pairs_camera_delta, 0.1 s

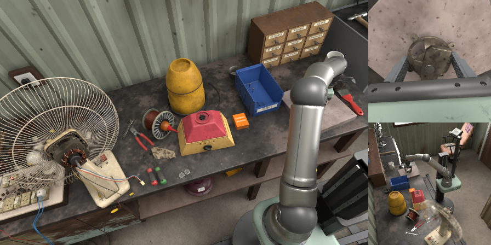R 636 -102 1096, 14 56 81, -16 83 -54, 80. Camera 975, -13 -58 -81

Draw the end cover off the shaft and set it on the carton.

position x=+1 y=+6 z=+7 rotation rx=-0.5 ry=-0.3 rz=+0.3 grip=-10
